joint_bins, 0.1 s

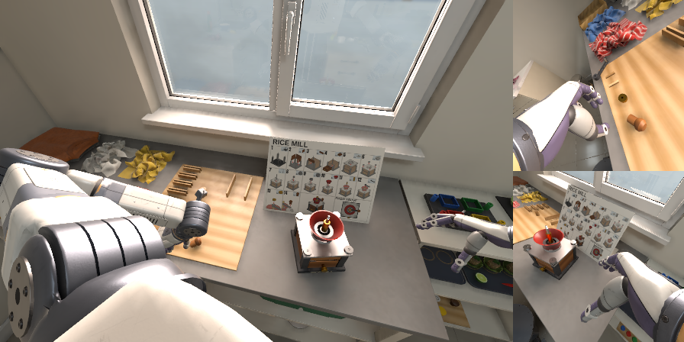R joints 54 21 -39 59 82 -78 -26, 632 -102 223, -34 26 -90, 61 79 0, 96, tips 15 -12 123, 21 106 124, 4 106 125, -13 107 122, -28 104 102. L joints -39 77 -10 125 40 -96 172, 193 479 93, 2 2 -100, 59 -81 -1, 40, tips 15 -19 124, 23 -75 125, 6 -75 125, -10 -40 66, -21 -39 60. Torso joints 887. Base. Camera 111 56 753, 53 49 -69, 68 -74 0

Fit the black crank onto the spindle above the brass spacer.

128 128 128 129 128 128 129 255 128 128 128 128 128 128 128 128 128 128 128 128 128 128 128 103 114 160 121 128 129 118 108 128 128 128 128 128 128 128 128 128 128 128 128 128 128 128 127 128 128 128
